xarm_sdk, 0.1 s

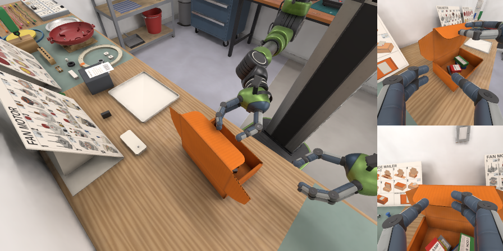R 637 14 1019, 96 23 -18, 24 -97 0, 43, tips 0 -31 146, 12 29 146, -12 29 147. L 567 199 983, 66 -63 -42, -70 -72 -2, 43, tips 0 31 145, 12 -30 146, -12 -30 146. Base. Camera 882 162 1391, -35 -48 -80, -81 59 1
right.set_servo_cartesian([637.3, 13.7, 1018.5, -179.6, -79.8, 13.4])
right.set_gripper_position(287)
right.move_thumb(0.0, -30.6, 145.7)
right.move_index(11.5, 29.1, 146.2)
right.move_middle(-11.5, 29.1, 146.6)
left.set_servo_cartesian([567.3, 198.9, 983.2, -177.4, -65.0, -46.6])
left.set_gripper_position(292)
left.move_thumb(0.0, 30.7, 145.2)
left.move_index(11.5, -29.6, 146.3)
left.move_middle(-11.5, -29.6, 146.5)
base.move(0.0, 0.0, 0.0)

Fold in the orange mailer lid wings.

right.set_servo_cartesian([626.2, 2.5, 1050.2, -179.7, -76.8, 14.0])
right.set_gripper_position(293)
right.move_thumb(0.0, -30.9, 145.0)
right.move_index(11.5, 29.5, 146.2)
right.move_middle(-11.5, 30.3, 147.4)
left.set_servo_cartesian([567.8, 198.8, 982.9, -177.5, -64.9, -46.5])
left.set_gripper_position(290)
left.move_thumb(0.0, 31.0, 144.9)
left.move_index(11.5, -29.7, 146.3)
left.move_middle(-11.5, -29.9, 146.4)
